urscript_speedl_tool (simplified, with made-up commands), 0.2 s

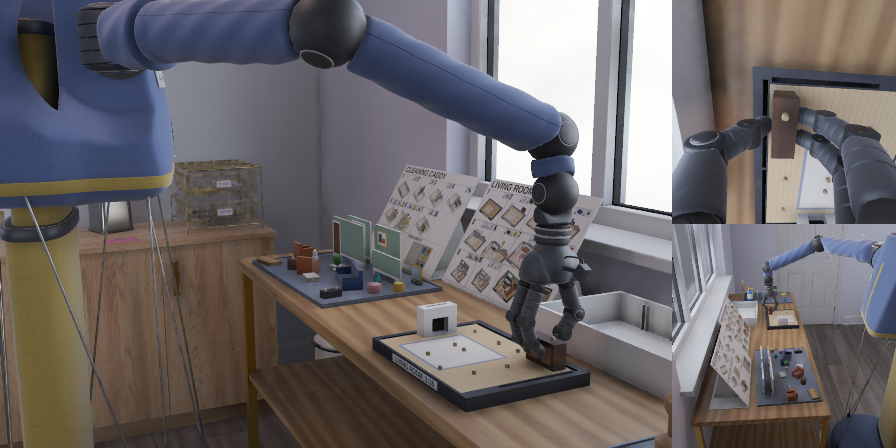R 357 445 1267, -4 100 -2, -91 -5 -40, 26, tips 0 -25 176, 15 23 178, -15 23 178. Base. Camera 508, 0 18 98, 100 2 0

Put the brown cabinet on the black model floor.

speedl(in_tool([0.000, 0.000, 0.000, 0.00, 0.00, 0.00]), a=5)
rq_move(203)
set_thumb([0.000, -0.005, 0.001])
set_index([0.000, 0.008, 0.001])
set_middle([0.000, 0.008, 0.001])
set_base([0.000, 0.000, 0.00])
